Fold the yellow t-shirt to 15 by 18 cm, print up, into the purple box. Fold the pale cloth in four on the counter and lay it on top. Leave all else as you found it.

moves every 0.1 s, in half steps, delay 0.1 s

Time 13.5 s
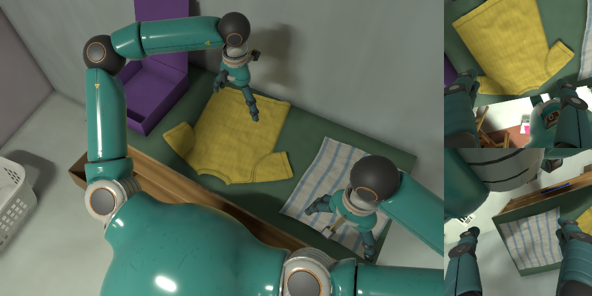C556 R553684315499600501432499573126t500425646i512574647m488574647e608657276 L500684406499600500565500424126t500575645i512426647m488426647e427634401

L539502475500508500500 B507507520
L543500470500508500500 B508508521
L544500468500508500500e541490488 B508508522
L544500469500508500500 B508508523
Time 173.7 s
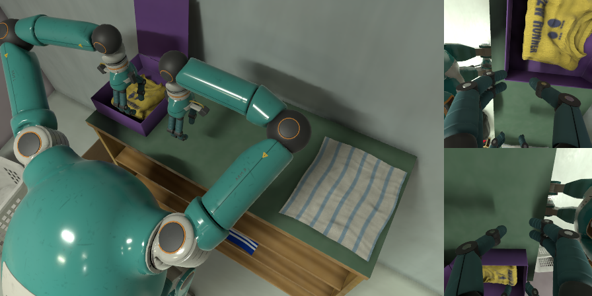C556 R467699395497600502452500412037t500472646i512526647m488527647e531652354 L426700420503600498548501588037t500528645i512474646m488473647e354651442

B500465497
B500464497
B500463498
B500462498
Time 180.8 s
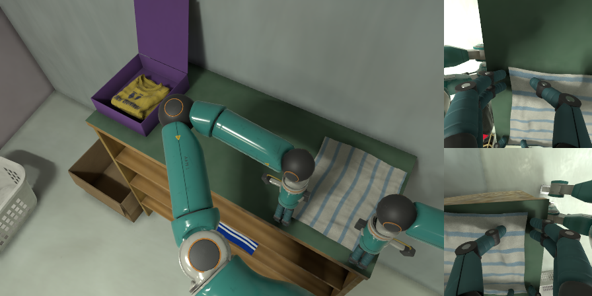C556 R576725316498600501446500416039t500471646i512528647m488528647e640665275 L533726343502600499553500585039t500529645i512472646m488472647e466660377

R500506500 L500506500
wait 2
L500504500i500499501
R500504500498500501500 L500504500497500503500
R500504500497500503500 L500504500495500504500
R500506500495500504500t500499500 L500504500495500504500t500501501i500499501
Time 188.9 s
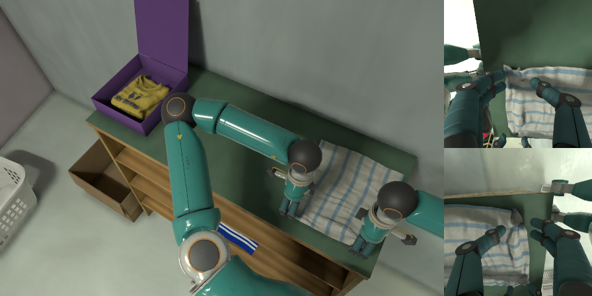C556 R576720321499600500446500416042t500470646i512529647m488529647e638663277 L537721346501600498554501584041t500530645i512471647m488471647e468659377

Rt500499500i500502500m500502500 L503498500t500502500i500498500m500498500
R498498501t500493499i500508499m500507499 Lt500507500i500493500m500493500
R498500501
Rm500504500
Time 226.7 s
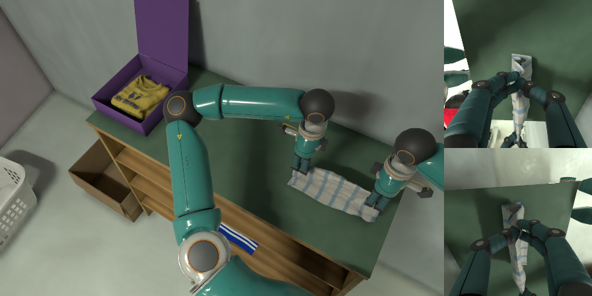C556 R585704341499600501446500416000t500495643i512506644m488507645e632659283 L543704366501600498554501584000t500504642i512495644m488495644e470657377

R508510512 L506510513
R506510510 L506510510
R508510509 L505508509
R506508508 L505508509
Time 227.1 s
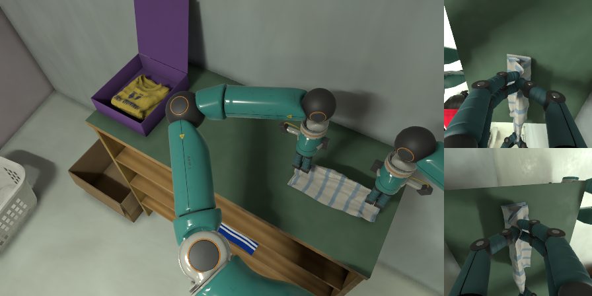C556 R586707344499600501446500416000t500495643i512506644m488507645e631660284 L545706368501600498554501584000t500504642i512495644m488495644e471658377

R504504505 L504506507
R503502503
hold
hold
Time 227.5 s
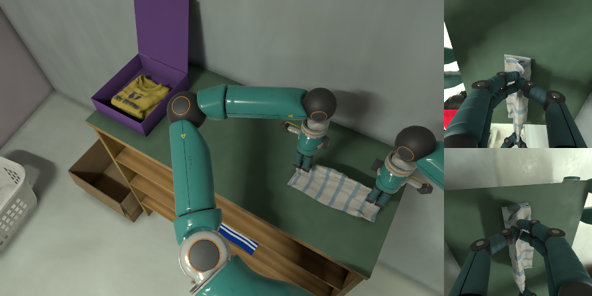C556 R587708345499600501446500416000t500495643i512506644m488507645e631661285 L545707369501600498554501584000t500504642i512495644m488495644e472659378

L500500500
hold
R503502503 L503504503
R504506507498500501500e497498503 L505506509
R508510512 L508510512
R509512514498500501500 L509514514498500501500
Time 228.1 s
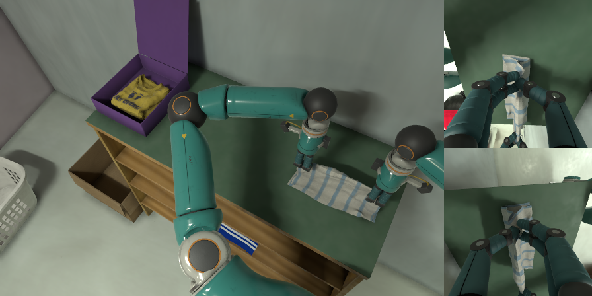C556 R588708346498600500446499416000t500495643i512506644m488507645e631661285 L546708371501600499554500584000t500504642i512495644m488495644e472659378

R510514515498500501500 L510516515
R511516517498500501500 L511516519498500501500
R510516518497500503500 L511518519498500501500
R511518519 L512520521498500501500
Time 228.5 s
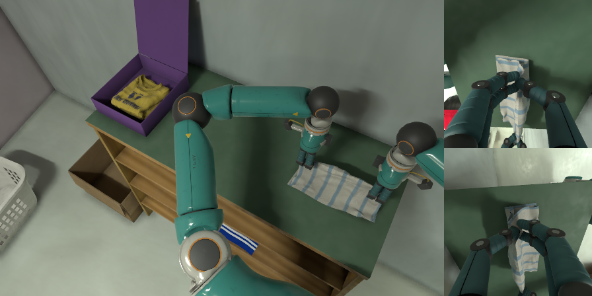C556 R590712350497600499446497416000t500495643i512506644m488507645e630664287 L549712375500600497554502584000t500504642i512495644m488495644e475661379

R514518520498500501500 L512520521497500503500e514500501
R514518520497500503500 L512520521e517502501
R511518519 L514518520498500501500
R513520518496500501500 L512520521498500501500
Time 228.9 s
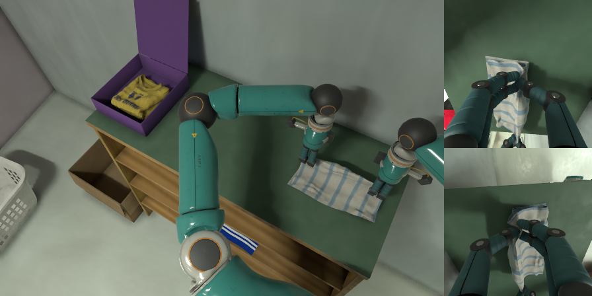C556 R592715354495600497446495416000t500495643i512506644m488507645e629666289 L551716378499600495554505584000t500504642i512495644m488495644e477661379

R511518517 L511520519497500503500
R511518517498500501500 L510520518
R510516515498500501500 L509518514498500501500
R509514514 L508516512498500501500
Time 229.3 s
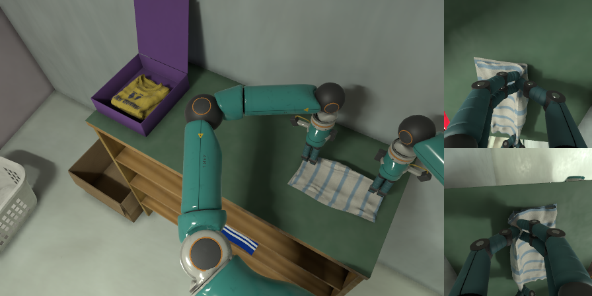C556 R595719357494600495446493416000t500495643i512506644m488507645e627669291 L554720382497600493554507584000t500504642i512495644m488495644e481664380

R506510510498500501500 L506514510
R505508509 L505510509
L504506505
L501502502
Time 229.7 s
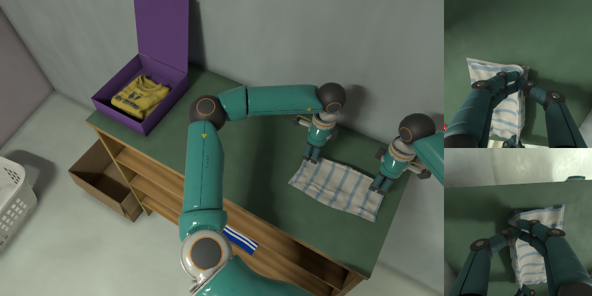C556 R596721360494600494447491416000t500495643i512506644m488507645e626671293 L555722384497600493554508584000t500504642i512495644m488495644e483666381

R500500500
hold
Rt500520488i500485493m500483492 Lt500481488i500516492m500515492
R500504500t500516491i500489495m500487494 L499502498t500486493i500511495m500511495
R500506500t500514493i500490496m500489495 L499504498t500489494i500509496m500509496
R502508499502500499500t500509496i500494498m500492497 L498506501499500498500t500493497i500505498m500505498
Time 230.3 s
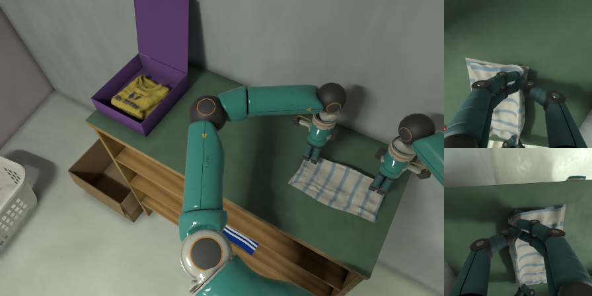C556 R596722360494600494447491416000t500495643i512506644m488507645e626671293 L555723384497600493554508584000t500505642i512495644m488495644e483666381

R502506499t500499500i500501501m500501500 L498506501t500502501i500498501m500498501
R500504500t500492502i500506502m500505501 L500506500t500509503i500493502m500493502
R501504502502500499500t500490503i500508502m500508502 Lt500511503i500491502m500491502
Rt500489503i500509502m500508502 L500502500502500499500t500511502i500491501m500491501
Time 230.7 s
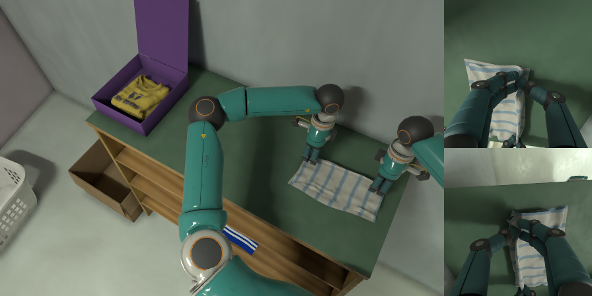C556 R596723360494600495447492416002t500490644i512509646m488509645e626672293 L555724384498600492554508584001t500510644i512491646m488491646e483666381

R501500502502500499500t500494501i500506501 Lt500505501i500495501m500495501
R503500503t500495500i500505500m500505500 L501500502t500504500i500495500m500495500
R503500503502500499500m500503500e499492498 L503500503502500499500t500503500i500496500m500496500
R501500504502500499500t500496500i500505500m500504500 L503500503t500504500i500495500m500495500
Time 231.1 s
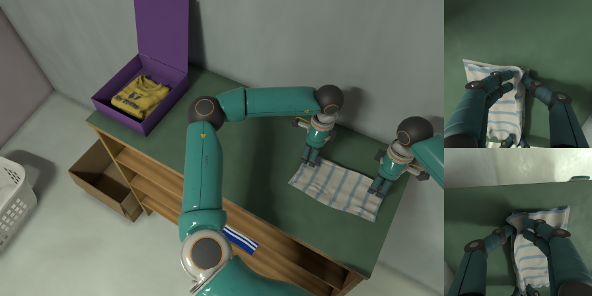C556 R597723360495600496447494416018t500482646i512517647m488517647e626671293 L555724384498600493554507584017t500518646i512483647m488484647e482666381

R501500504m500504500 L503500503502500499500t500504500
R502500506502500499500t500496500i500505500m500505500 L503500503t500505500i500496500m500495500
R504500505 L503500503503500500500i500497500
R504500505502500499500t500495500i500505500m500505500 L501500504t500505500i500495500m500495500
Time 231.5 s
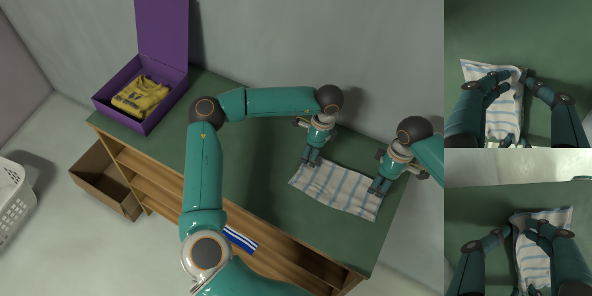C556 R597723361496600496447495416025t500478646i512521647m488521647e626671293 L555724385499600494554506584026t500522646i512479647m488479647e482666381

R503500503502500499500i500503500m500503500 L501500504502500499500
R501500504t500495500i500505500m500505500 L501500504t500505500i500495500m500495500
R501500504502500499500i500503500m500503500 L503500503502500499500t500503500
R503500503t500495500i500505500m500505500 L503500503t500504500i500495500m500495500
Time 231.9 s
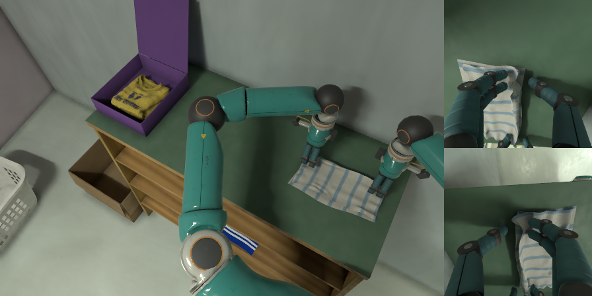C556 R598723362497600497446496416036t500472646i512526647m488526647e625671293 L556724386500600495554504584037t500528646i512474647m488473647e482666381

R504500505t500497500 L503500503t500503500
R504500505t500495500i500505500m500505500 L503500503t500505500i500495500m500495500
R501500504t500497500 L503500503502500499500m500497500
R503500503502500499500t500495500i500505500m500505500 Lt500505500i500495500m500495500
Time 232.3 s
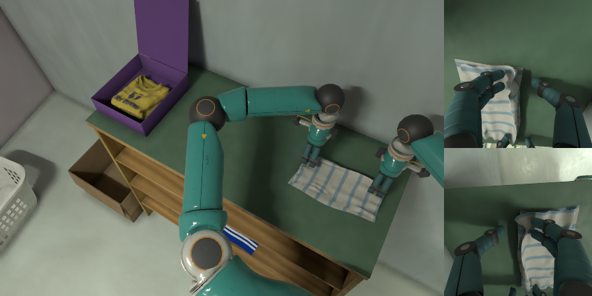C556 R598723363497600498446497416046t500468646i512531647m488531647e625671294 L556724387500600496554504584047t500532646i512469647m488469647e483667381

R503500503t500497500 L503500503
R503500503t500495500i500506500m500505500 L503500503t500505500i500495500m500495500
R503500503m500504500
R503498503i500503500 L500500503
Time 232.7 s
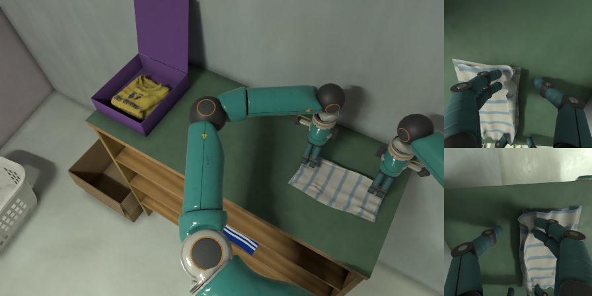C556 R599723364498600499446498416054t500464646i512535647m488535647e625671294 L557724387500600497554503584055t500536646i512465647m488465647e483667381

L500498503
R501496502503500500500 L501494502502500499500
R500492500 L501490502
R499484498502500499500 L500484500
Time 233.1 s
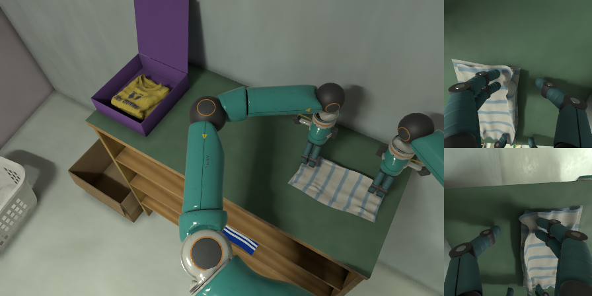C556 R599723364498600499446498416059t500462646i512538647m488537647e625671294 L557724388501600497554502584059t500539646i512463647m488463647e483666381

R499478498 L499480498502500499500
R499472498502500499500 L499472498
R497470497 L499470498
R497480497 L502480499
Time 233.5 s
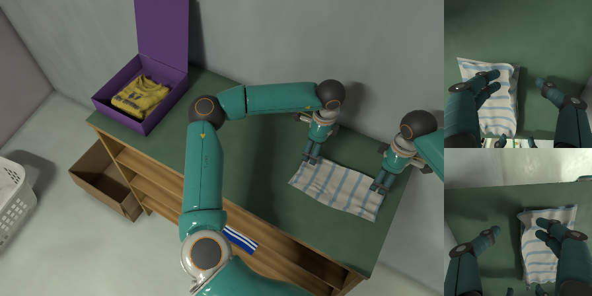C556 R599718364498600500446499416059t500462646i512538647m488538647e625668293 L557719388501600498554501584059t500539646i512463647m488463647e482665380

L500494500
L500500500
hold
R498502501t500501500i500499500m500499500 Lt500499500i500501500m500501500
R493508501 L503506495
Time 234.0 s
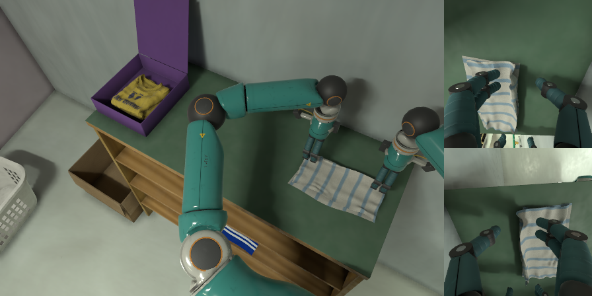C556 R599716363499600501446500416059t500462646i512538647m488538647e624667293 L557717388501600498554501584059t500539646i512463647m488463647e483664380

R487514503 L508514491
R484516503498500501500t500506499i500496499m500496499 L509518489500500503500t500494499i500504499m500504499
R484514503t500503500i500497500m500497500 L507516489t500497500i500503500m500503500
R487512500t500508498i500494499m500494499 L504512489498498501500t500492498i500507499m500507499
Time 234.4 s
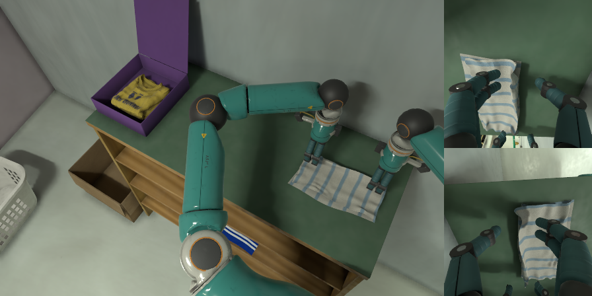C556 R596719364498600500446499416053t500465645i512535646m488535646e623669295 L558719386500600498554502584053t500536645i512465646m488465646e484665380

R487510498t500502500i500497500m500497500 L504510489t500498500i500503500m500503500
R488508495t500505500i500496500m500496500 L504510489498500501500t500495500i500504500m500504500
R489506493498500501500t500511498i500492499m500492499e502496496 L504508489t500488498i500509499m500508499
R489506491t500502500i500498500m500498500 L500506487t500497500i500503500m500503500
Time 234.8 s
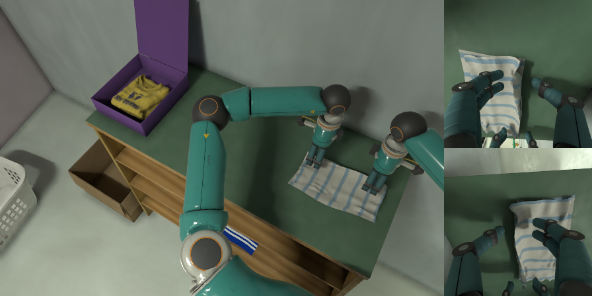C556 R593721363498600500446499416044t500470645i512531646m488531646e623669295 L559722383500600497553503585044t500530645i512470646m488470646e485666380

R489504491t500509498i500492499m500492499 L497504487t500489497i500510498m500510498
R489504491t500498502i500499501m500498501 L494504487t500501501i500500501m500500501
R491502489t500505500i500496500m500496500 L493504485498500501500t500493499i500506499m500505499
R490504488t500499502i500499501m500499501 L493504485t500502502i500500501m500500501
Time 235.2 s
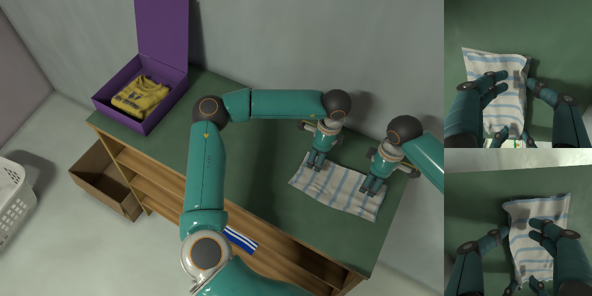C556 R591722361498600499446498416032t500476645i512525646m488525646e624669294 L558723380500600497553503585029t500523644i512476646m488476646e484666381

R490504488t500506498i500496499m500495499 L493502485t500496500i500504500m500504500
R491504486t500514495i500488497m500488497 L491502486t500501501i500501501m500500501
R490504485t500501500i500499500m500499500 L490504485t500496500i500503500m500502500
R492506488t500505499i500496499m500496499 L494506490t500488496i500509497m500509497
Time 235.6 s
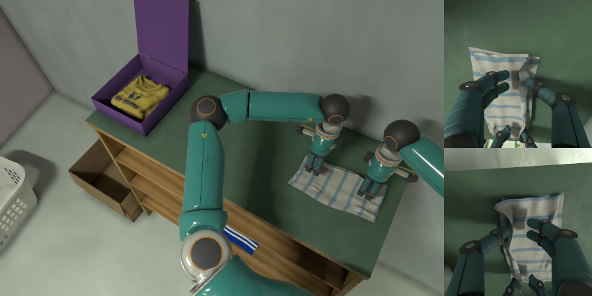C556 R589722359498600499446498416021t500482643i512521645m488520645e625669293 L557723378499600496553504585025t500520644i512479646m488478646e483666381

R496506495t500494503i500502502m500503502 L496506495t500499500i500502500m500502500e496494498
R499508498 L499508498t500493498i500507499m500507499
R500508500t500495502 L499506498t500507503i500496502m500497502
L500506500t500506502
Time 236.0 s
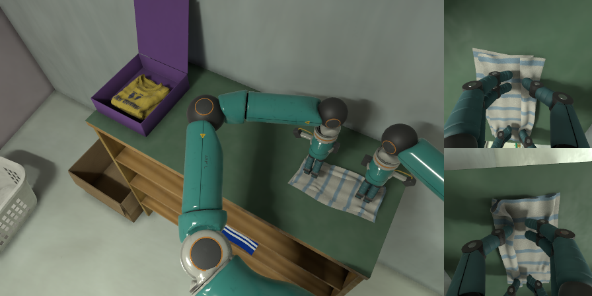C556 R588724357497600499446498416022t500481645i512520646m488520646e626670293 L556725376499600496553504585013t500514643i512485645m488484645e482665380

hold
L500500500
hold
hold
hold
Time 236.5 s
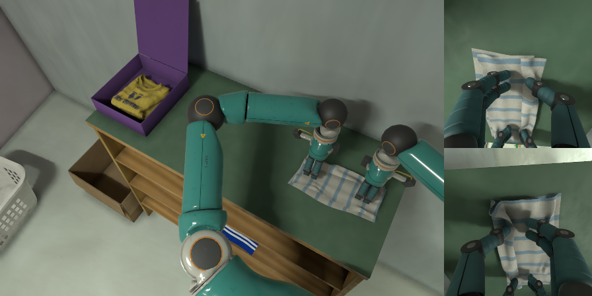C556 R588724357497600499446498416024t500479645i512520647m488520647e626670293 L556725376499600496553504585023t500521645i512480647m488480646e482665380

R500502500 L500502500
R500504500 L500504500
R500504500 L500504500
R500504500 L500504500
R500504500 L500504500
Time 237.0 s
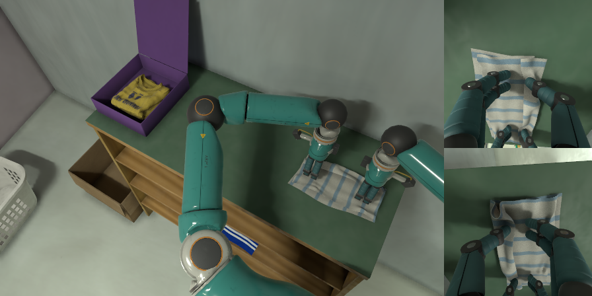C556 R588725357497600499446498416024t500479645i512520647m488520647e626671293 L556726376499600496553504585023t500521645i512480647m488480646e482666381

R500504500 L500504500
R500506500
Lt500501501
R500504500 L500504500
hold
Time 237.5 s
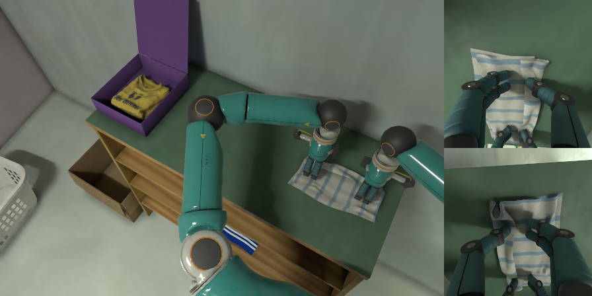C556 R588725357498600500446498416023t500479645i512520647m488520647e626671293 L556726376499600497553503585023t500520645i512480647m488480646e482666381

hold
Rt500496501i500503500m500502500 Lt500504500i500497500m500497500
R501504502t500495501 L501502502t500505500
R503504503t500492501i500505500m500505500 L504502505t500508500i500496500m500496500
R504502505t500492501 L505502506t500507501i500497500m500497500
R505502506t500491500i500504500m500504500 L502502506t500509501i500495500m500495500
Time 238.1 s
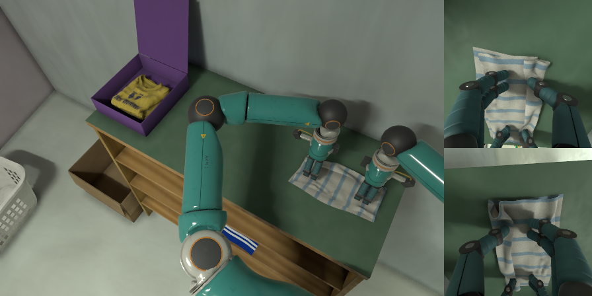C556 R588725358498600499446498416030t500476645i512524647m488523647e626671293 L556726376499600496553504585031t500525645i512477647m488477647e482666381

R504504507t500492500i500503500m500503500 L502502506
R504504507t500491500i500505500m500505500 L504504507t500509500i500495500m500495500
R504502505t500492500 L504504507t500508500
R504504505t500492500i500505500m500505500 L504502507t500509500i500495500m500495500
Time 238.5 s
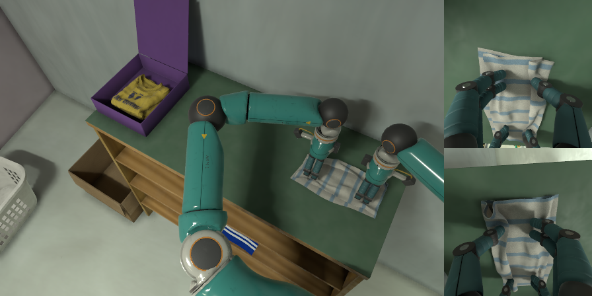C556 R589725359498600499446498416043t500467645i512528647m488528647e626671293 L557726378499600496553503585043t500532645i512472647m488472647e483666381

R505504506t500494500m500504500 L502502506
R504502507t500493500i500505500m500505500 L502502506t500507500i500495500m500495500
R502502506 L502502506
R504502505t500493501i500505500m500505500 L504504507t500506500i500495500m500495500
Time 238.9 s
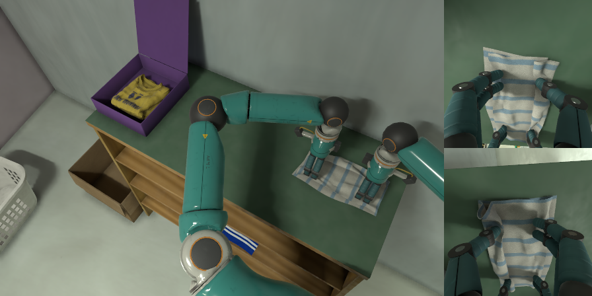C556 R590725360498600499446498416056t500460645i512533647m488533647e625671294 L557726379499600496553503585056t500540645i512466647m488466647e484666381

R504502505i500504500m500504500 L505502506
R504504505t500494500i500506500m500506500 L504502505t500507500i500495500m500495500
R504504507 L502502506i500496500m500496500
R505504506t500494500i500506500m500505500 L502502506t500506500i500494500m500494500
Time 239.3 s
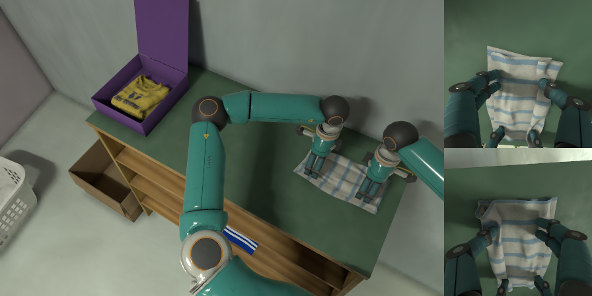C556 R590725361498600499446498416066t500455645i512539647m488539647e625672294 L558726380499600496553503585066t500545645i512462647m488462647e484666381

R504502505m500504500 L505502506i500496500m500496500
R504502505t500495500i500507500m500506500 L505504506t500505501i500495500m500495500
R502502506i500506500m500506500 L502504506
R502502506i500504500m500503500 L501502504i500497500
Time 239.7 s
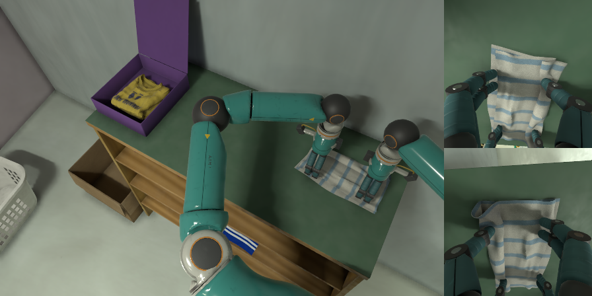C556 R591725362498600499446498416075t500451645i512544647m488543647e624672295 L559726381499600497553503585074t500549645i512457647m488457647e485667381

L501504504t500502500
R501504502t500501500i500499500m500499500 Lt500501500
Rt500507500i500495500m500496500 Lt500499500
Rt500512500i500492500m500492500
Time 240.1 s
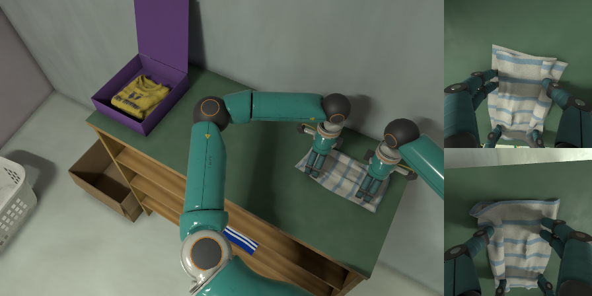C556 R591725362498600499446498416076t500452645i512545647m488544647e624672295 L559726381499600497553503584077t500549646i512455647m488456647e485667381

Rt500513500i500491500m500491500 Lt500499500
Ri500493500 Lt500498500
Ri500495500m500495500 L500502500
Rt500503500i500496500m500496500 Lt500498500
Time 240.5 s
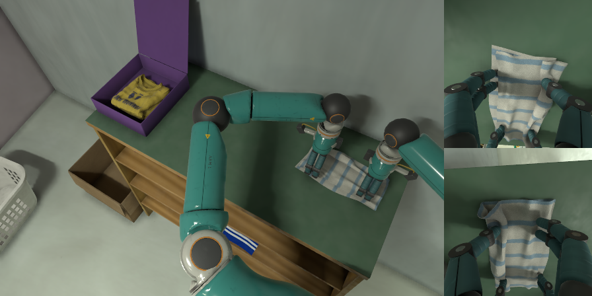C556 R591725363498600500446498416057t500463645i512537647m488537647e624672295 L559726381500600497553503584076t500548645i512455647m488456647e485667381

Rt500503500i500496500m500496500 Lt500497500
Rt500502500
Rt500502500
Ri500498500 Lt500497500
R500504500498500501500 Li500501500m500501500
R501502502495500504500t500500501i500500499m500500499 L500500503494500502500t500496500i500503500m500503500
R503498503490500506500i500501500m500501500 L501498504490500506500t500499500i500501500m500501500
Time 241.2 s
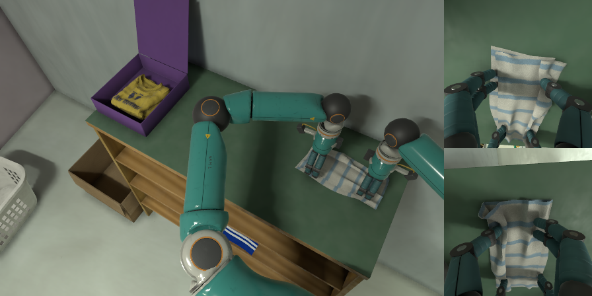C556 R591725363497600499446498416052t500465645i512533647m488533647e624672295 L559726381499600497553503585074t500546645i512455647m488456647e485667381

R504498505490500506500t500494500i500507500m500507500 L504498505491500505500t500496500i500503500m500503500
R504500505t500498500i500502500m500502500 L504500505494500502500t500486499i500510499m500510499
R504502505t500495500i500503500m500504500 L504502505t500495500i500505500m500504500
R504502505498500501500t500499500i500499500m500499500 L505502506t500491499i500507499m500507499
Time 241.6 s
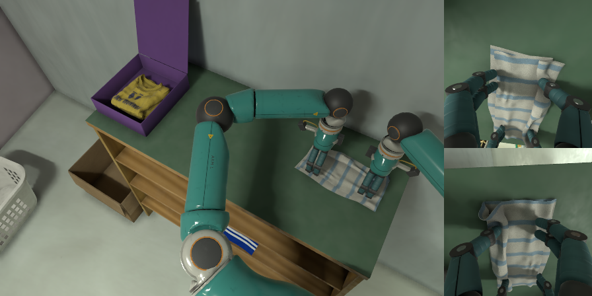C556 R592724363494600494447492416057t500463645i512537646m488536647e621673297 L559725382497600491553510584059t500538645i512462646m488462646e488667381

R504502505 L504500507t500500501i500501500m500501500
R504502505498500501500t500501500 L504502507498500501500t500499501i500501500
R504502505t500504500i500497500m500497500 L504502507t500498500i500502500m500502500
R505502506498500501500t500501500i500499500m500499500 L505502509t500500501i500501500m500500501
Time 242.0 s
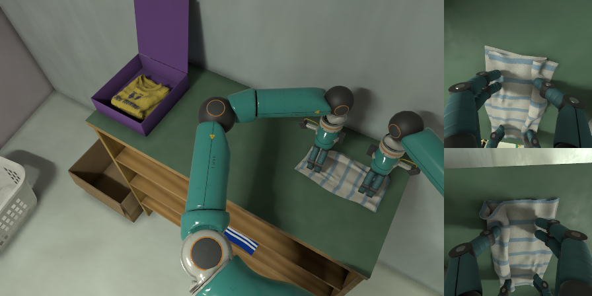C556 R593724364493600493447491416056t500463645i512536646m488536647e621673298 L560725383496599490553510584053t500534645i512464646m488464646e489668381

R502502506t500503500i500498500m500498500 L505502509t500498500i500502500m500502500
R502502506497500500500t500512498i500490499m500490499 L505502506t500488498i500509499m500509499
Rt500504501i500495500m500495500 L504502505t500498500i500504500m500505500
R503502503498500501500t500500501i500499500m500499500 L502502506498500501500t500499501i500504501m500504501
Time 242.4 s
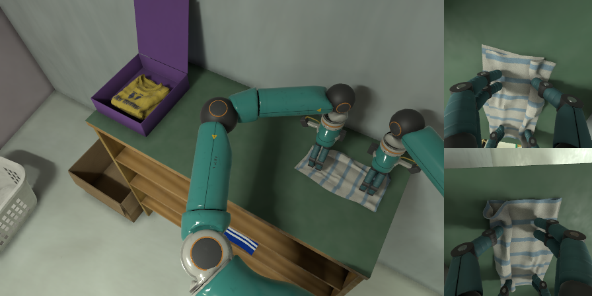C556 R593725365493599492447490416042t500471644i512530646m488530646e619673299 L561726385496599490553510584041t500527644i512469646m488469646e490668381

R501502502503500500500t500507499i500494499m500494499 L501500504502500499500t500499500i500501500m500501500
R501504502507500496500t500500501i500499500m500499500 L503502503506500495500t500501501i500500501m500501500
R500504500509500495500t500506499i500495499m500495499 L501504502510500494500t500499500i500502500m500502500
R499502498509500495500t500497501i500500501m500500501 L500502500509500495500t500495499i500505499m500505499
